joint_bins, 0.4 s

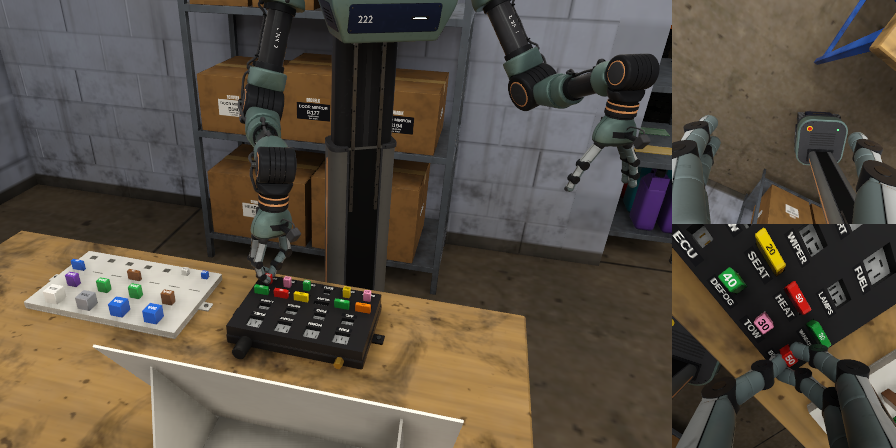R joints 6 16 86 10 -88 59, 463 -364 45, 7 -11 -99, 50 -86 13, 0, tips 0 -6 143, 12 14 147, -12 -2 142. L joints 22 20 93 21 -115 91, 510 354 203, 0 0 -100, 0 -100 0, 126, tips 0 75 145, 12 -74 147, -12 -74 147. Torso joints 916. Base. Camera 1396 -466 678, -85 22 -48, 24 97 1

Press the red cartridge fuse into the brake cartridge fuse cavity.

127 134 139 135 118 122 13 128 117 132 128 140 131 128 139 131 127 129 130 129 128 129 255 128 128 128 128 128 128 128 128 128 128 128 128 128
